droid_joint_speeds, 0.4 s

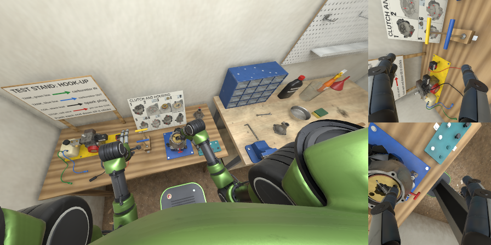R joints -16 -8 120 13 -87 154, 401 -117 998, -15 -15 -98, -70 -68 21, 126, tips 0 -74 146, 12 72 147, -12 73 146. L joints 4 -18 136 0 -109 0, 447 247 1077, 76 5 -64, -64 -4 -76, 126, tips 0 75 145, 12 -74 147, -12 -74 147. Torso joints 772. Base. Head -12 58. Camera 99 -14 1763, 52 -11 -85, -21 -98 0

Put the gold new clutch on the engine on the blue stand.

[0.00, -0.01, -0.06, 0.00, 0.07, -0.01, 0.00, 0.000, 0.000, 0.000, 0.000, 0.000, 0.000, 0.000, 0.000, 0.000, 0.00, 0.00, 0.00, 0.00, 0.00, 0.00, 0.00, 0.000, 0.000, 0.000, 0.000, 0.000, 0.000, 0.000, 0.000, 0.000, 0.000, 0.000, 0.000, 0.000, 0.00, 0.00]
